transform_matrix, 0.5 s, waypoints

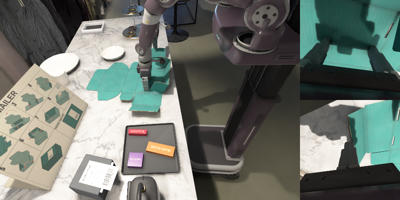R 443 -252 79, 1 -1 -100, 3 100 -1, 0. L 467 27 15, 1 0 -100, 2 100 0, 94. Base. Camera 325 762 663, 13 -68 -73, -99 -10 -8
right matrix: -0.999 0.031 0.007 0.443 0.031 0.999 -0.008 -0.252 -0.007 -0.007 -1.000 0.079; gripper: 0.000
left matrix: -1.000 0.022 0.006 0.467 0.022 1.000 0.000 0.027 -0.006 0.000 -1.000 0.015; gripper: 0.094
base: 0.000 0.000 0.000

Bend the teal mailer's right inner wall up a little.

right matrix: -1.000 0.029 0.004 0.450 0.029 1.000 0.004 -0.279 -0.004 0.004 -1.000 0.079; gripper: 0.015
left matrix: -1.000 0.024 0.004 0.466 0.024 1.000 -0.001 0.027 -0.004 -0.001 -1.000 0.008
